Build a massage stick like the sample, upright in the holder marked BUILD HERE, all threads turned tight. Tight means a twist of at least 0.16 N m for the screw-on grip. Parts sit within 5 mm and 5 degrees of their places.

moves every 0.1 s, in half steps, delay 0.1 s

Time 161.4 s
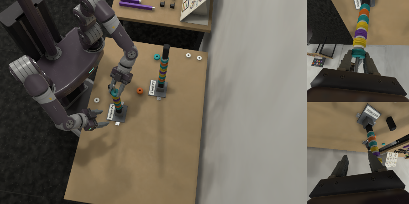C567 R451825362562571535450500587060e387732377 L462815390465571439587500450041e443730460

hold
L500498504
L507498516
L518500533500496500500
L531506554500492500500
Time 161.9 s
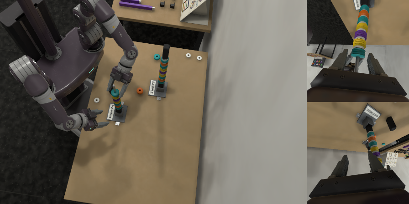C567 R451825362562571535450500587060e387732377 L463815391465571439587500451060e443729461

L544514571500486500500
L554522581500478500500
L557532585500472500500
L561538585500468500500
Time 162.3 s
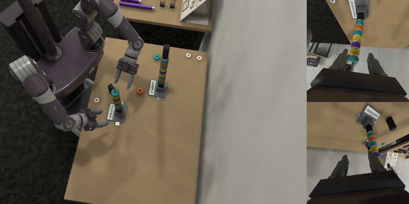C567 R451825362562571535450500587060e387732377 L473818405472570435592500460060e445729466

L561542585500466500500
L564544584500466500500
L566546582500464498500
L568546580500462498500
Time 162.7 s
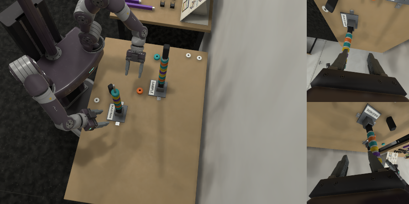C567 R451825362562571535450500587060e387732377 L486826423488569429599500484060e452732471

L570544578500462498500
L572544578500462500500
L576544578500462500500
L578542576500462498500
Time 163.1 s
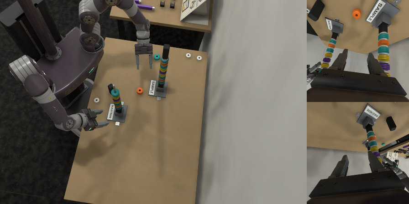C567 R451825362562571535450500587060e387732377 L500835438506569427600500508060e462738479

L578542574500460498500
L580542572500460498500
L582542573500460498500
L582542573500460498500
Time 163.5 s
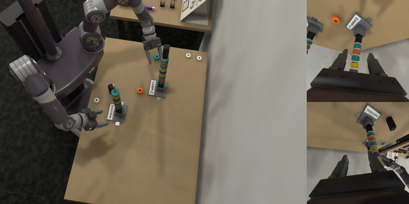C567 R451825362562571535450500587060e387732377 L519846457529567432592500539060e472746488

L582542573500462498500
L584544571502460500500
L584544569502460500500
L584546567502460500500
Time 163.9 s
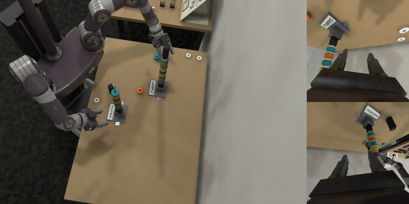C567 R451825362562571535450501587060e387732377 L538855472547567442578500563060e480756495

L585548565502462500500
L585548561504462502500
L585550557504462504500
L577550552504466502500
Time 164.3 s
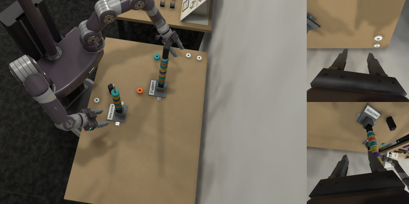C567 R451825362562571535450501587060e387732377 L554865485558568455560501580060e488768498

L568546546504470502500
L546538531504478502500
L525526517502488500500
L510512507
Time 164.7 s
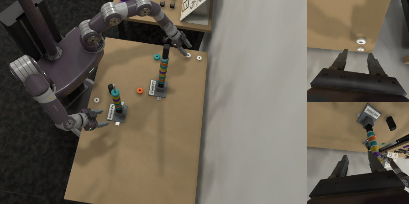C567 R452825362561571535450501587060e387732377 L571877496564571472540501592060e495780499

hold
hold
hold
L498498500500498500500
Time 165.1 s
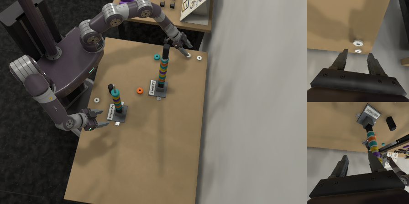C567 R451825362561571535450501587060e387732377 L572879497565571473538500593060e496782499

hold
L500502498
L504508494
L506520492
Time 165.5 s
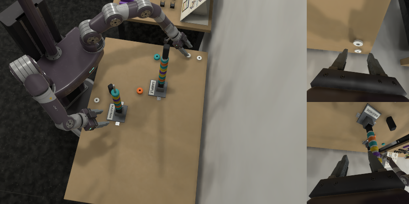C567 R451825362561571535450501587060e387732377 L573879496565571474537500593060e496782499

L509528490
L506528492
L502522496
L500514498
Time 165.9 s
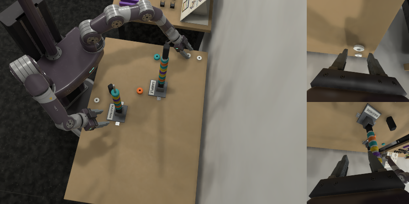C567 R452825362561571535450500587060e387732377 L575885495565571474537500593060e498788498

L500506500
hold
hold
L498498500500500498460
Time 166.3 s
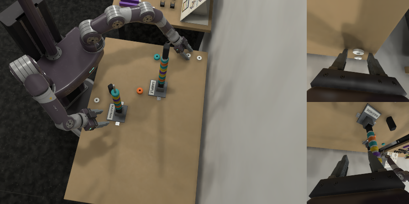C567 R451825362561571535450501587060e387732377 L575888495565571474537500593060e499790498

hold
L498496500500500500500
hold
hold
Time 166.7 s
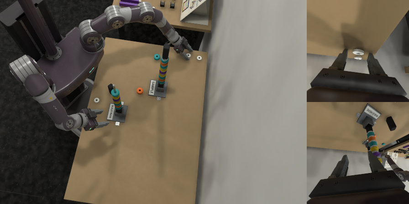C567 R451825362561571535450501587060e387732377 L575888495566571474537500593060e498791498

hold
hold
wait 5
L496496498
hold
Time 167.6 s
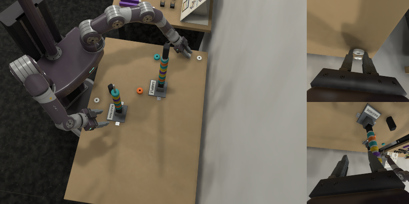C567 R451825362561571535450501587060e387732377 L575888495566571474537500593031e498790498

hold
hold
L494482498
L488466493500504500500
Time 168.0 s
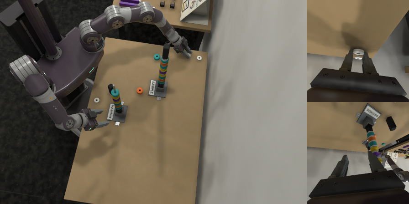C567 R451825362561571535450501587060e387732377 L575887494566571474537500593031e498790498

L473448480500510500500
L456436468500516500500
L438430455500524500500
L427432446500528500500
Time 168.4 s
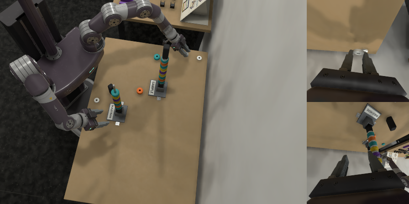C567 R451825362561571535450500587060e387732377 L568876489563571469545499589031e495779497

L421436444498530500500
L419442441498532502500
L419442439498532502500
L419440439498532502500
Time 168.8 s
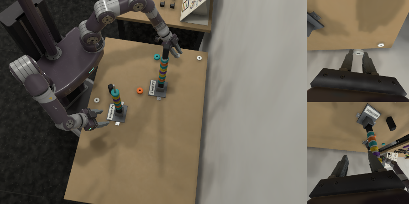C567 R451825362561571535450500587060e387732377 L551862477555571456563499578031e487764494

L417438439498534500500
L419438441500534500500
L421436442500536502500
L423434440498536502500
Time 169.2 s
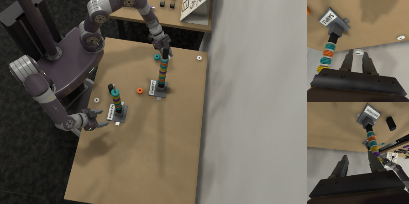C567 R451825362561571535450500587060e387732377 L534849465544571445579499561031e477750489

L425432440498536500500
L425430442498536500500
L427428444498536502500
L429428444498536502500
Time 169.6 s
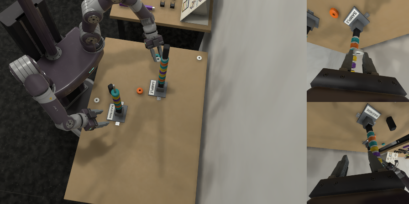C567 R451825362561571535450500587060e387732377 L518835452528571435592499539031e465739483

L429428442498538502500
L429428440498538500500
L429430440498536500500
L431430440500536502500
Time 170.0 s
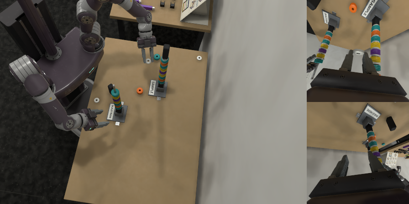C567 R451825362561571535450500587060e387732377 L505822441512571430599499516031e451731477

L431432438500536502500
L434434434498534502500
L436434432498534502500
L438436430498534500500
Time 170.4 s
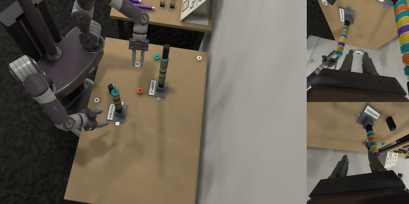C567 R451825362561571535450500587060e387732377 L489806425492571430599500488031e438727474

L438438428498532500500
L440440427498530502500
L440446423498528502500
L440452421498528500500
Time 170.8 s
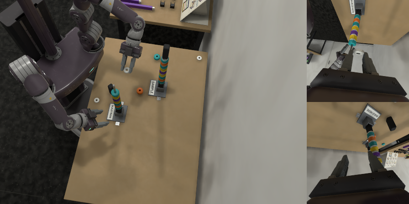C567 R451825362562571535450501587060e387732377 L476793409476571434594500466031e432725473

L444462423498524500500
L450472427498518502500
L461486444498510502500
L474496463
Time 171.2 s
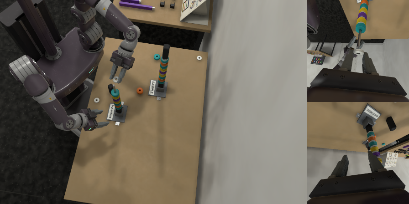C567 R451825362562571535450501587060e387732377 L465787395467571438588500452031e433725470

L487498481
hold
hold
hold
hold
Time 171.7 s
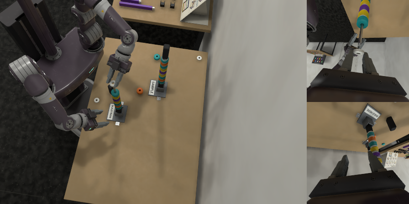C567 R451825362562571535450500587060e387732377 L462786389465571438587500451031e433725469

hold
hold
L500500502
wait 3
L500506504
L500514504
L500516504
